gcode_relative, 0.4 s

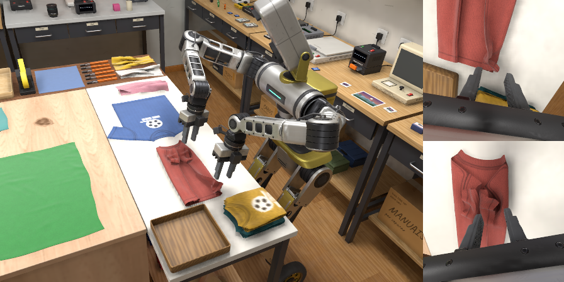R 422 -89 942, 20 3 -98, -94 -29 -19, 37. L 395 142 933, 22 0 -98, -98 1 -22, 40. Base. Camera 905 961 1767, -39 -71 -58, -89 45 5

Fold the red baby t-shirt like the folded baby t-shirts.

T1 G91 G1 X-0.4 Y0.2 Z-9.2 A1.3 B-1.8 C-12.0 S36.8
T2 G91 G1 X-0.8 Y1.7 Z-7.9 A-0.4 B-1.1 C0.0 S39.9
